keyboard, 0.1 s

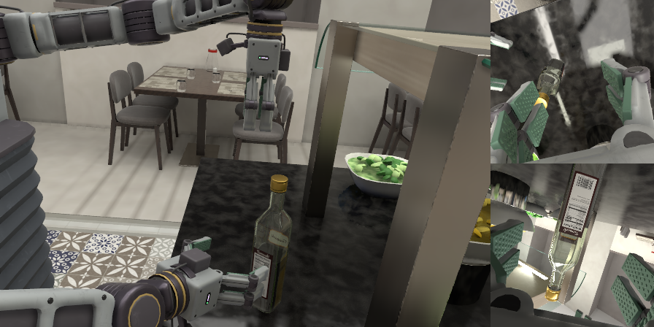R 12 419 538, 57 25 78, -81 0 59, 110. L 39 207 720, 0 100 0, -1 0 100, 77. Camera 1451, 3 39 92, 100 -8 0

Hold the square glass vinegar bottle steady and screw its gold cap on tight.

esc
